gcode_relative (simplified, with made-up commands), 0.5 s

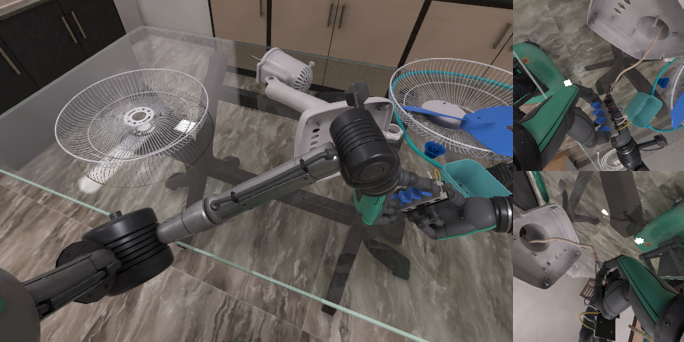R 451 -181 135, 10 95 28, 4 28 -96, 0, tips 18 37 107, 21 52 109, 7 45 62, -10 43 56, -22 42 50. L 418 -177 169, 22 -90 -39, -13 -42 90, 59, tips 15 -9 124, 23 -82 126, 6 -85 126, -10 -43 56, -22 -41 51. Camera 128 16 542, 62 14 -77, 20 -98 -2

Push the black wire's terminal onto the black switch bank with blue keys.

T1 G91 G1 X0.0 Y3.2 Z1.4
T1 M100 (thumb) -1.4 -1.1 0.8
T2 G91 G1 X0.0 Y0.0 Z0.0 A0.0 B0.0 C0.0 S44.2
